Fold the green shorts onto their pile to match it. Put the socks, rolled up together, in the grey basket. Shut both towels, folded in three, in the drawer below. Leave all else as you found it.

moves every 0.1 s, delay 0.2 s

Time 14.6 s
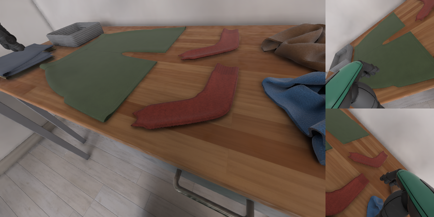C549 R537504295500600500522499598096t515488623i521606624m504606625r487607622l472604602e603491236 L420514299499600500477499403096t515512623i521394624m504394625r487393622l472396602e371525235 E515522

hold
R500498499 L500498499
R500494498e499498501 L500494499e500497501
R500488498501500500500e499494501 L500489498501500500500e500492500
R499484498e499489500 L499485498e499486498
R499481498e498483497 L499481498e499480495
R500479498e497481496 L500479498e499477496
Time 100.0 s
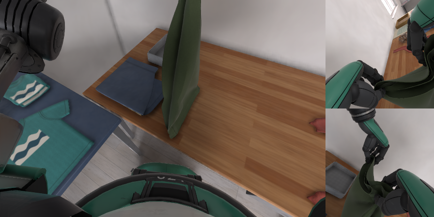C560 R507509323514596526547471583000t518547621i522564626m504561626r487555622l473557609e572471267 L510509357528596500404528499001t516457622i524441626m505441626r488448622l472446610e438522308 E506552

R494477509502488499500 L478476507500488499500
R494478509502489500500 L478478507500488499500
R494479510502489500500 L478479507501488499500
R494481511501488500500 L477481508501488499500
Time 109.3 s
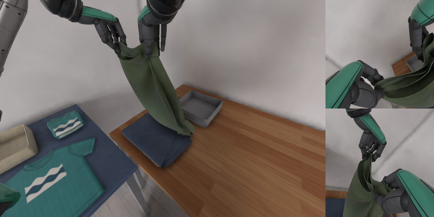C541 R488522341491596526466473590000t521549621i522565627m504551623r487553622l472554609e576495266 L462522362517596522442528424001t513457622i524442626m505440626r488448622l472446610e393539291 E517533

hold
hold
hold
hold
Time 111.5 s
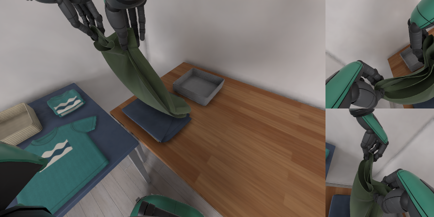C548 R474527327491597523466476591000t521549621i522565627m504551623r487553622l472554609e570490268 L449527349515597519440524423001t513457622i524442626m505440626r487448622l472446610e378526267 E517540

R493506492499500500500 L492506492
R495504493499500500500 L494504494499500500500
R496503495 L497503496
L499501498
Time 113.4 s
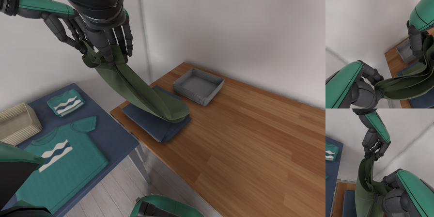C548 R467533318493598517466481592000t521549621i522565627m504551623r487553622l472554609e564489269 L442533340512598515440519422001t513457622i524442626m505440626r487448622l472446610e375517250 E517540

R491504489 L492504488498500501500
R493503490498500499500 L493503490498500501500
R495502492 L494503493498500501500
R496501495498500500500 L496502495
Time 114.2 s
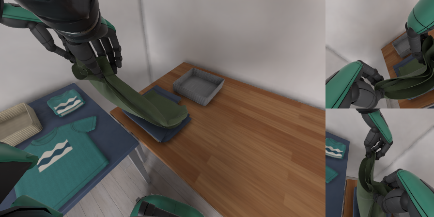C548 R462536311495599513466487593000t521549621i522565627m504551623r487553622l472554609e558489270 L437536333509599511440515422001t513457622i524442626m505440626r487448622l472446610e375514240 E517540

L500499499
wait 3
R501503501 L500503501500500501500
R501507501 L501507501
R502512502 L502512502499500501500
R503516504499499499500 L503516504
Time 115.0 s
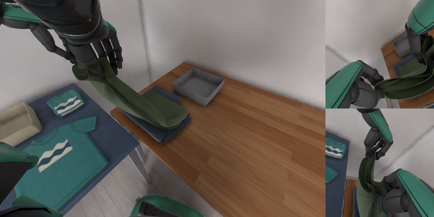C548 R462537311495599512466487593000t521549621i522565627m504551623r487553622l472554609e559489270 L437537333509599511440514422001t513457622i524442626m505440626r487448622l472446610e375514240 E517540

R505519505 L505519506499500501500
R506520506 L505520507499500501500
R506519508499500500500 L506519507499500501500
R507517508498500499500 L507517508499500501500
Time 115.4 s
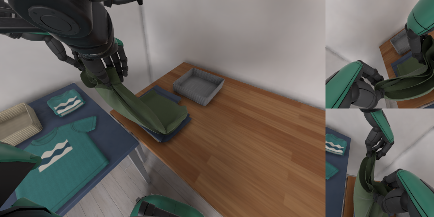C548 R464545313496599512465488593000t521549621i522565627m504551623r487553622l472554609e560492272 L438545335507599509439512421001t513457622i524442625m505440626r487448622l472446610e375514243 E517540

R508514509 L508514509499500501500
R509512510499500499500 L509511510499500501500
R511509512 L510509512499500501500
R513507514499500499500 L512508513499500501500
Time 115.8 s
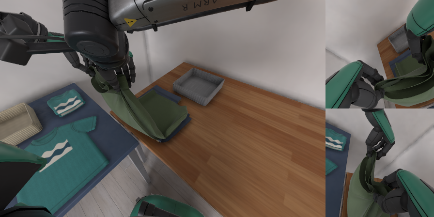C548 R467552317497599509465490593000t521549621i522565627m504551623r487553622l472554609e562495274 L442552339506600507439510421001t513457622i524442625m505440626r487448622l472446610e375516249 E517540

R514507515498500500500 L513506515499499501500
R514506515498500500500 L514506516499499501500
R515505517498500499500 L515506517499500501500
R516505518 L516505518499500501500
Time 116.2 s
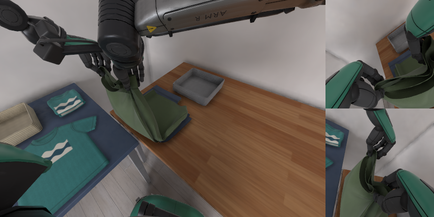C548 R472554323497600508465492593000t521549621i522565627m504551623r487553622l472554609e564497274 L446555345505600506439507421001t513457622i524442625m505440626r487448622l472446610e375519257 E517540

R516506517499500499500 L516505518499500502500
R517506517498500499500 L516506518499500502500
R516506517 L516506517
R515507516499500500500 L516506516499500501500
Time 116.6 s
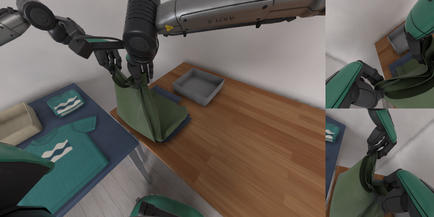C548 R479557331499600505464495593000t521549621i522565627m504551623r487553622l472554609e569501275 L454558353502600504439504421001t513457622i524442625m505440626r487448622l472446610e380533275 E517540

R514508515498500499500e504505501 L514508515
R514509515e503504501 L513510515499500502500
R513509514499500499500 L513510515499500502500
R513510513498500499500 L513510514499500501500
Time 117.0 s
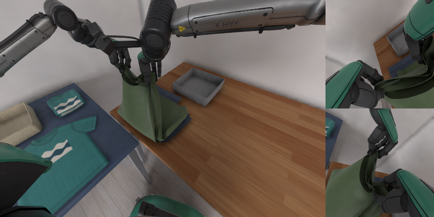C548 R485561338499600502464498593000t521549621i522565627m504551623r487553622l472554609e571504276 L460561360501600502439502421001t513457622i524442625m505440626r487448622l472446610e387541285 E517540

R513512513 L513512514499500501500
R513513514498500499500 L512512514499500502500
R513513514498500499500 L512513514498500502500
R512513513498500499500 L512512513
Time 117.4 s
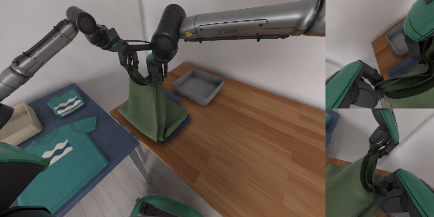C548 R490565344500600500464500593000t521549621i522565627m504551623r487553622l472554609e572507277 L465566365499600500439500421001t513457622i524442625m505440626r487448622l472446610e392545290 E517540

R512514512 L512513513499500501500
R512514512498500499500 L511514513499500501500
R512515512 L511514512499500501500
R511515511498500499500 L510514512499500501500
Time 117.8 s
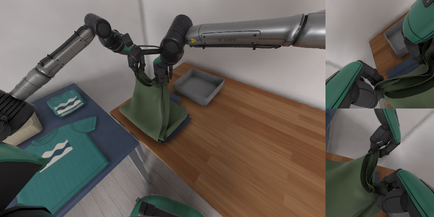C548 R495572350501600497464503593000t521549621i522565627m504551623r487553622l472554609e573513279 L470572372497600497439496421001t513457622i524442625m505440626r487448622l472446610e401550297 E517540

R510516510498500499500 L510515511499500502500
R510516510498500499500 L509515511499500502500
R510516510498500499500 L509515510498500501500
R509516510498500499500 L509517510498500501500
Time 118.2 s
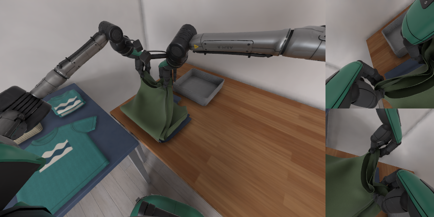C548 R500579355502600494464506593000t521549621i522565627m504551623r487553622l472554609e572517280 L475579377495600495439493421001t513457622i524442625m505440626r487448622l472446610e407552301 E517540

R509518509498500499500 L508517510499500502500
R509519509498500499500 L508517510499500502500
R509519508498500499500 L508518509499500501500
R508519508498500499500 L507518509499499501500
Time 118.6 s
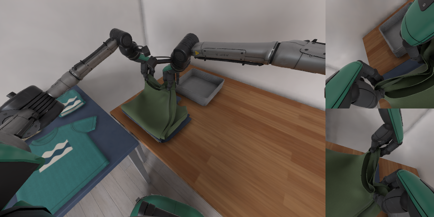C548 R503586359503600491465510593000t521549621i522565627m504551623r487553622l472554609e570523281 L478587381493599492439489421001t513457622i524442625m505440626r488448622l472446610e413554304 E517540

R507518507498500498500 L506517508499499501500
R506516506 L505515507499500501500
R505512504499500499500 L504511505499500501500
R504508502 L502507503
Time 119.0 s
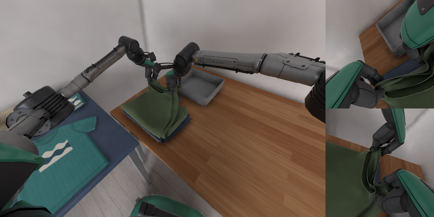C548 R506593362505599488465513593000t521549621i522565627m504551623r487553622l472554609e568527282 L481593384492599490440487421001t513457622i524442625m505440626r488448622l472446610e418556305 E517540

R502504501 L501503502
hold
hold
hold
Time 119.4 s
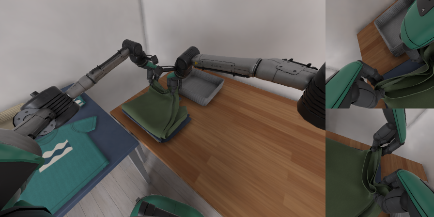C548 R507596364505599488465513593000t521549621i522565627m504551623r487553622l472554609e567529282 L482597385491599489440486421001t513457622i524442625m505440626r488448622l472446610e420557306 E517540

R501501500499501500500 L499500500499500501500
R502502501498501501500 L500501501
R503504501498501502500 L501503503498500502500
R504506502498502502500 L502505504497500503500
R505508503497503503500 L503506505497500504500
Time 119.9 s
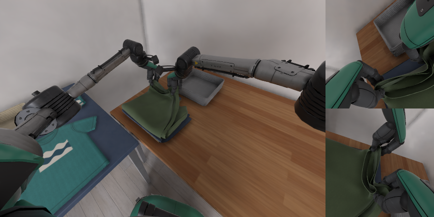C548 R507597364503599486465514593000t521549621i522565627m504551623r487553622l472554609e567530283 L483597385490599488440484422001t513457622i524442625m505441626r488448622l472446610e421557307 E517540

R505509503497503504500 L504507506497500504500m500512495
R505510503497503504500 L503508506496500504500
R505509503497502503500 L503508506496500504500
R505508503497502503500 L503506506497500504500
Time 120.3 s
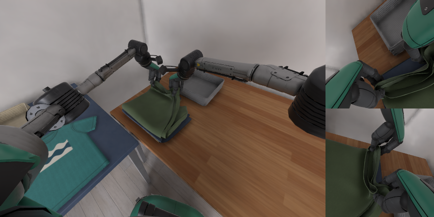C548 R509600365498598482468516593000t521549621i522565627m504551623r487553622l472554609e566533283 L484600387485597483441477423001t514457622i524442625m505441626r488448622l472446610e427556309 E517540

R504508502498502503500 L502505505497500503500
R504506501498502502500 L501504503498500502500
R503505501 L500503502499500502500
hold
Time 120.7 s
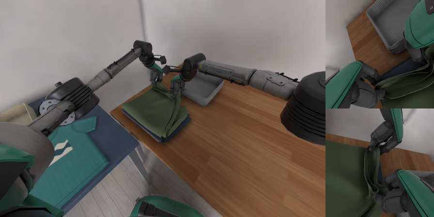C548 R510603367492597479470518594000t521550621i522565627m504551623r487553622l472554609e565537283 L485603389480595477442470424001t514457622i524442625m505441626r488448622l472446610e436554312 E517540

R501502499499500500500 L499500501
R501501499
hold
hold
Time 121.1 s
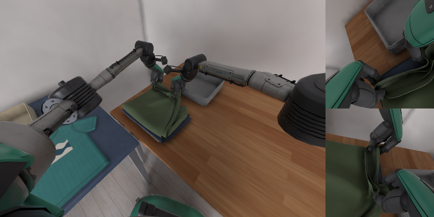C548 R510604367491597478471518594000t521550621i522565627m504551623r487553622l472554609e564538283 L486604390479595477442469425001t514457622i524442625m505441626r488448622l472446610e437554312 E517540

R500500500500500500500 L500500500
hold
hold
hold
R500500500500500500500 L500500500
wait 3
Lt505474487
R501501499500500499500t497513494i498480494m500499500r500501500l500501500 L499500501t504481492i496514495m500509496r500499500l500499500
R501502499t495496500i499489497m500505501r500505500l500505500 L498500501499500500500t502498499i497504498m499503498r500494500l500495500
R502502499t494485503i499494498m500508502r500507500l500506500 Lt502507502i498498500m499500499r500493500l500493500
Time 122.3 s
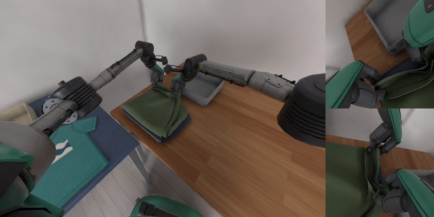C548 R510603368490597478471518594000t521550621i522565627m504551623r487553622l472555609e564538283 L486604390479595477442469424001t513458622i524443625m505441626r488448622l472446610e437554312 E517540

Rt494484503i500493498m500508502l500506500 L499500502t502508502r500493500l500493500
Rt494480502i499499498m500512502r500508500l500507500 L500500502t501513502i500493500m500494500r500492500l500492500
R501499500t497489501i500499499m500506501r500504500l500505500 L502499501t500509501i500497500m500497500r500496500l500496500
Rt500492500i500507500m500508500r500508500l500508500 Lt500513500i500493500m500493500r500493500l501493500
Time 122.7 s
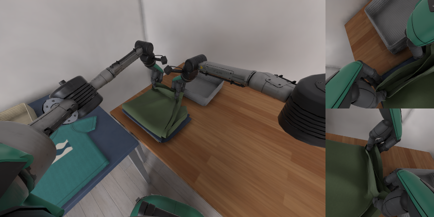C548 R511604367491597478471518594009t516536624i521561625m504559625r487559622l472561609e565538283 L485604390479595476442469425009t515464624i521440626m504441625r488441622l472439610e438553312 E517540

Rt501499500i500504501m500502500r500504500l500504500 L501500501t500507500i500499500m500498500r500498500l501497500
Rt501495500i500509501m500507500r500508500l500508500 Lt500510499i500494500m500493500r500493500l500493500
R501500500t500498500i500504500m500502500r500503500l500503500 L501499501t500505499i500498500m500497500r500497500l500497500
Rt500493500i500507500m500507500r500507500l500507500 Lt500509499i500492500m500492500r500492500l500492500
